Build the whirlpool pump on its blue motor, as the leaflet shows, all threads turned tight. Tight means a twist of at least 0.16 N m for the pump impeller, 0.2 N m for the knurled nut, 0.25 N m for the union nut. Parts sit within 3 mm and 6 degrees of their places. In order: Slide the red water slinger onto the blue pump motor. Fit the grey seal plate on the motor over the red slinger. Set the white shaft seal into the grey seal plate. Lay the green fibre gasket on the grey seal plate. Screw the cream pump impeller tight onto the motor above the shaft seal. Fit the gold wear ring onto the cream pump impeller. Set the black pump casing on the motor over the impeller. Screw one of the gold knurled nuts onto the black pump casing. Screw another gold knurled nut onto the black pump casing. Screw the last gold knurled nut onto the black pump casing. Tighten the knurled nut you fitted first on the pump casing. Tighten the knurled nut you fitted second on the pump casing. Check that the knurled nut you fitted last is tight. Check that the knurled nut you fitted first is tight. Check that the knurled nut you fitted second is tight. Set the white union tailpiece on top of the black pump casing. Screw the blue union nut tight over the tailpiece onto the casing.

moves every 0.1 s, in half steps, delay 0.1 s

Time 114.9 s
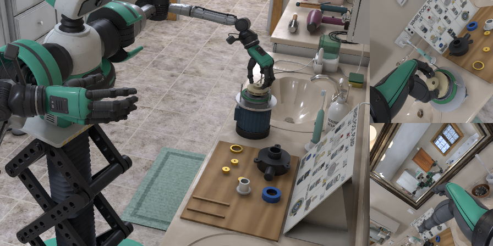C531 R472618490573504568568493427096t515488623i521606624m504606625r487607622l472604602e386694502 L579712690498600500412499548039t515480624i524426625m506426625r490460565l479461558e480655727

L499498497501410498500l500500501e489496504
L501498498501406498500
L503498499503400499500
L503500499503394499500
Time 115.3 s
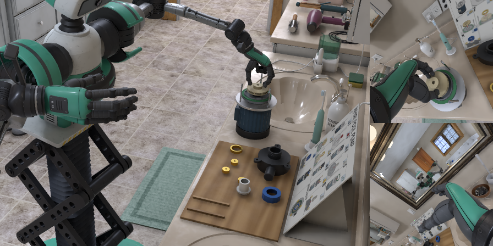C531 R472618490573504568568493427096t515488623i521606624m504606625r487607622l472604602e386694502 L579712689499600499400499493040t515481624i524426625m506426625r490460566l479461559e479654728

L503498499503390499500
L502498501504386500500
L502500501504386502500
L501500498504386502500
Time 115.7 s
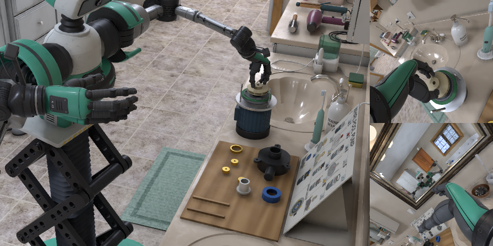C531 R472618490573504568568493427096t515488623i521606624m504606625r487607622l472604602e386694502 L579712689500600499434499425040t515481624i524426625m506426625r490460566l479461559e491655723

L500500500504386502500
L499498497504414502500
L499498497501456503500
L498500499501488503500
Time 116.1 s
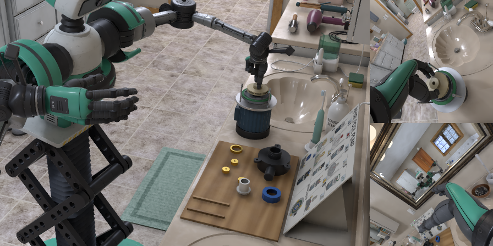C531 R472618489573504568568493427096t515488623i521606624m504606625r487607622l472604602e386694502 L580712689501600500495500400040t515481624i524426625m506426625r490460566l479461559e506657711

hold
hold
L500502500500502500500t500496500i500504500m500505500
L500506500500506500500
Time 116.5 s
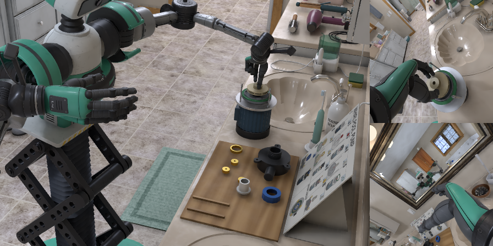C531 R472618490573504568568493427096t515488623i521606624m504606625r487607622l472604602e386694502 L579712689500600500496500400039t515481624i524426625m506426625r490460566l479461559e508657710

L500506500499514502500i500504500m500505500
L497504501499520502500t499497500i500504500m500505500
L498502499498544499500i500504500m500499500
L498500499498578499500t500497500i500504500m500499500
